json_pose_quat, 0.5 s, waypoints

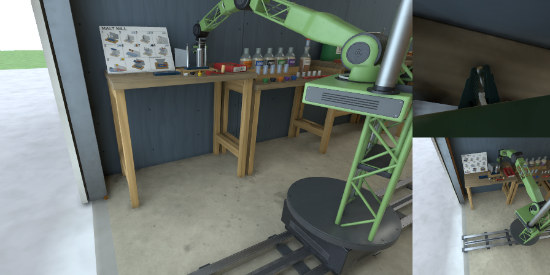R 1149 -129 809, 7 1 -100, 15 -99 0, 12. Base. Camera -192 1126 1018, 65 -65 -40, -70 -71 1
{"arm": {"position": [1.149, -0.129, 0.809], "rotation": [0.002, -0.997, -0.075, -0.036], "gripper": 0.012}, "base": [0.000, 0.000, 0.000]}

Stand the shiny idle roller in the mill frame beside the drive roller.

{"arm": {"position": [1.060, -0.143, 0.910], "rotation": [-0.007, -0.994, -0.073, 0.076], "gripper": 0.010}}
